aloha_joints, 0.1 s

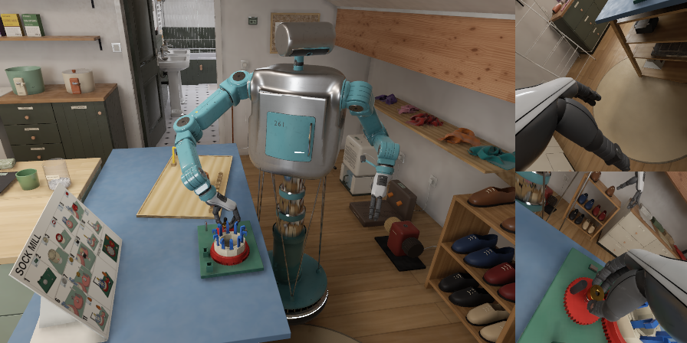R joints 61 31 -77 71 102 -67 -81, 458 -134 59, 1 -2 -100, -30 95 -2, 22, tips 13 27 123, 24 64 125, 7 64 124. L joints -45 14 34 144 38 -73 -4, 192 365 89, -14 -3 -99, -99 -5 14, 96, tips 15 12 123, 21 -106 124, 4 -106 125. Torso joints 393. Base. Camera 1375 310 794, -84 -30 -45, -34 94 1
[-0.788, 0.247, 0.600, 2.508, 0.671, -1.271, -0.076, 1.00, 0.015, 0.012, 0.123, 0.021, -0.106, 0.124, 0.004, -0.106, 0.125, 1.070, 0.549, -1.340, 1.233, 1.779, -1.167, -1.408, 0.23, 0.013, 0.027, 0.123, 0.024, 0.064, 0.125, 0.007, 0.064, 0.124, 0.393, 0.000, 0.000, 0.000]

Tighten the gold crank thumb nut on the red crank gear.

[-0.787, 0.246, 0.598, 2.506, 0.668, -1.270, -0.077, 1.00, 0.015, 0.012, 0.123, 0.021, -0.106, 0.124, 0.004, -0.106, 0.125, 1.025, 0.692, -1.373, 1.479, 1.611, -0.853, -0.882, 0.07, 0.017, 0.041, 0.120, 0.023, 0.055, 0.122, 0.006, 0.058, 0.122, 0.393, 0.000, 0.000, 0.000]
